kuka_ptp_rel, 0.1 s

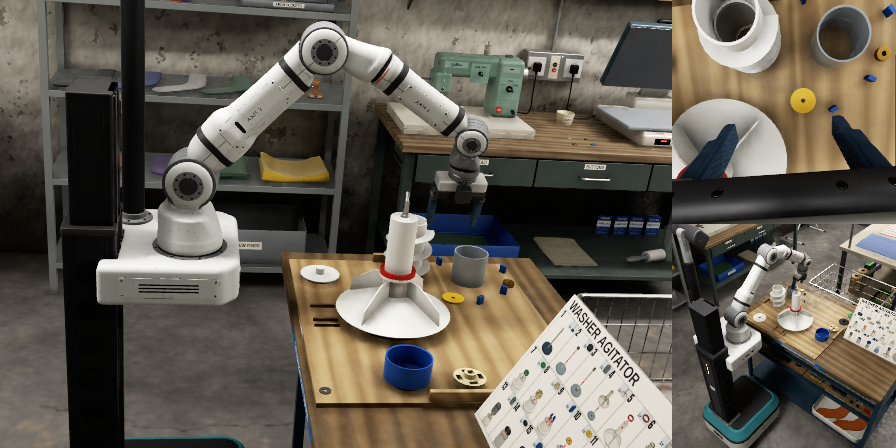R joints 6 36 86 16 60 76, 655 -6 224, 0 25 -97, 100 -1 0, 92. Torso joints 513. Base. Camera 88 -1752 917, 16 91 -37, 99 -13 9

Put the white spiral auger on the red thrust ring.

PTP_REL {A1 -3.63, A2 -0.73, A3 1.33, A4 -3.68, A5 -1.47, A6 6.86}
